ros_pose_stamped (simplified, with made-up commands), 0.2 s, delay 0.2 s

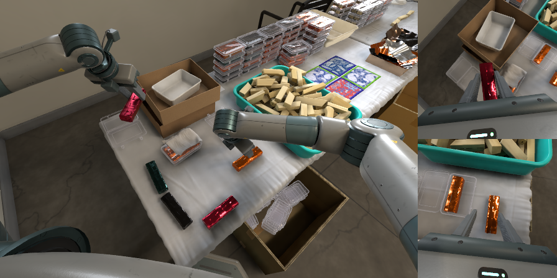R 591 -22 81, 35 -28 -90, -65 -76 -2, 62. L 590 384 278, 44 3 -90, 7 -100 1, 42. Base. Head 13 53. Camera 128 18 732, 59 13 -80, 22 -98 0
right_pose: {position: {x: 0.5908, y: -0.0215, z: 0.0811}, orientation: {x: 0.912, y: -0.341, z: 0.217, w: 0.071}}
right_gripper: {position: 0.0624}
left_pose: {position: {x: 0.5904, y: 0.3838, z: 0.2780}, orientation: {x: -0.973, y: -0.036, z: -0.226, w: 0.005}}
left_gripper: {position: 0.0422}
base: {forward: 0.0000, left: 0.0000, turn_left: 0.000}
head: {pan: 0.220, tilt: 0.921}

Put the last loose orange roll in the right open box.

right_pose: {position: {x: 0.5736, y: -0.0295, z: 0.0814}, orientation: {x: 0.913, y: -0.341, z: 0.211, w: 0.077}}
left_pose: {position: {x: 0.5905, y: 0.3838, z: 0.2782}, orientation: {x: -0.974, y: -0.036, z: -0.226, w: 0.006}}
left_gripper: {position: 0.0400}
base: {forward: 0.0000, left: -0.0001, turn_left: 0.000}
